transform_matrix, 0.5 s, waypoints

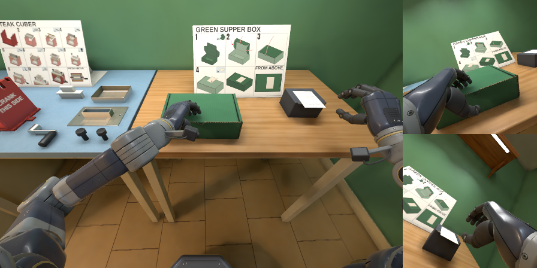R 500 -414 1008, 88 -1 -47, 47 -1 88, 28, tips 15 26 124, 21 69 125, 4 68 125, -13 69 122, -28 71 109. L 496 15 940, 44 -47 -76, -86 1 -51, 60, tips 15 -9 124, 22 -84 126, 4 -84 125, -13 -83 121, -28 -87 109. Base. Head 0 45. Camera 114 -1 1272, 71 0 -71, 0 -100 0
right matrix: 0.015 0.474 0.881 0.500 1.000 -0.006 -0.013 -0.414 -0.001 0.881 -0.474 1.008; gripper: 0.028; thumb: 0.015 0.026 0.124; index: 0.021 0.069 0.125; middle: 0.004 0.068 0.125; ring: -0.013 0.069 0.122; little: -0.028 0.071 0.109
left matrix: -0.244 -0.863 0.443 0.496 -0.882 0.008 -0.472 0.015 0.403 -0.506 -0.763 0.940; gripper: 0.060; thumb: 0.015 -0.009 0.124; index: 0.022 -0.084 0.126; middle: 0.004 -0.084 0.125; ring: -0.013 -0.083 0.121; little: -0.028 -0.087 0.109
base: 0.000 0.000 0.000
head: -0.001 0.785

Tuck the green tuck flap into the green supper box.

right matrix: 0.014 0.474 0.880 0.517 1.000 -0.007 -0.012 -0.414 0.001 0.880 -0.474 0.987; thumb: 0.015 0.025 0.124; middle: 0.004 0.069 0.125
left matrix: -0.248 -0.858 0.450 0.482 -0.885 0.012 -0.466 0.022 0.394 -0.514 -0.762 0.965; gripper: 0.034; thumb: 0.015 -0.023 0.124; index: 0.021 -0.070 0.126; middle: 0.004 -0.070 0.125; ring: -0.013 -0.070 0.121; little: -0.027 -0.073 0.109
